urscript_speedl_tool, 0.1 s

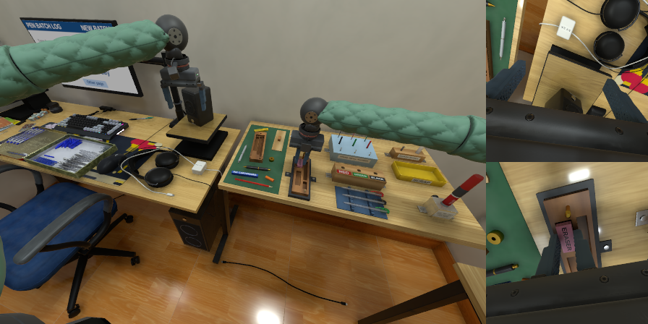R 227 482 545, 0 100 0, 96 0 -28, 20. L -198 287 617, 0 100 0, -99 0 13, 110. Camera 523, 0 67 74, 100 0 0

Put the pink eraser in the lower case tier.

speedl(in_tool([0.006, -0.007, 0.023, 0.00, 0.00, 0.00]), a=5) # right
rq_move(214) # right
speedl(in_tool([0.000, -0.001, 0.000, 0.00, 0.00, 0.00]), a=5) # left
rq_move(0) # left
